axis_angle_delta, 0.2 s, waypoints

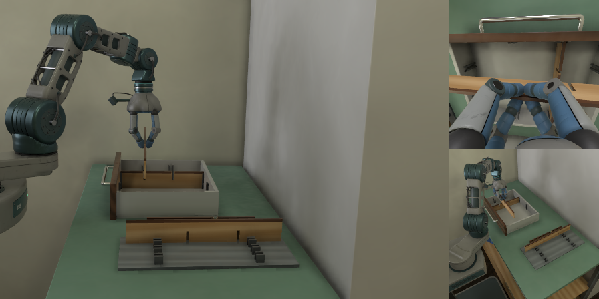R 488 369 180, 4 -10 -99, 72 69 -5, 7, tips 0 -12 157, 12 0 157, 0 14 157, -14 0 157. Base. Camera 458 -1454 534, 15 97 -20, 99 -15 4

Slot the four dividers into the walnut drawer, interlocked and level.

position: -0.1 0.1 -1.0; rotation: -0.59 -0.41 0.69 0.3; gripper: 0.0; thumb: -0.1 2.0 -1.2; index: -2.9 0.1 -2.0; middle: -0.2 -3.1 -2.1; ring: 3.1 0.1 -2.2
base: 0.0 0.0 0.0
